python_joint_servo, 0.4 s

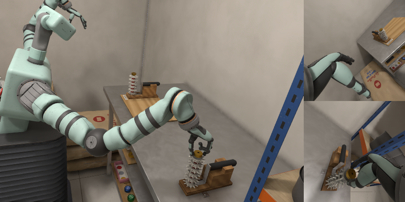R joints 61 67 16 67 74 -117 49, 598 -606 161, 0 0 -100, 86 -51 0, 17, tips 6 19 105, 19 61 106, 5 38 59. L joints -61 95 134 100 158 -134 67, 330 453 374, 0 0 -100, -100 0 0, 81, tips 13 10 103, 18 -89 104, 3 -89 105. Torso joints 117. Base. Camera 175 -1086 619, 39 82 -43, 92 -38 11
right.servo_j([1.073, 1.161, 0.277, 1.161, 1.288, -2.038, 0.860])
right.gripper.move(0.017)
right.move_thumb(0.006, 0.019, 0.105)
right.move_index(0.019, 0.061, 0.106)
right.move_middle(0.005, 0.038, 0.059)
left.servo_j([-1.063, 1.658, 2.331, 1.744, 2.762, -2.331, 1.175])
left.gripper.move(0.081)
left.move_thumb(0.013, 0.010, 0.103)
left.move_index(0.018, -0.089, 0.104)
left.move_middle(0.003, -0.089, 0.105)
torso.move(0.117)
base.move(0.000, 0.000, 0.000)

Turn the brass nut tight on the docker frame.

right.gripper.move(0.000)
right.move_thumb(0.004, 0.035, 0.104)
right.move_index(0.022, 0.045, 0.103)
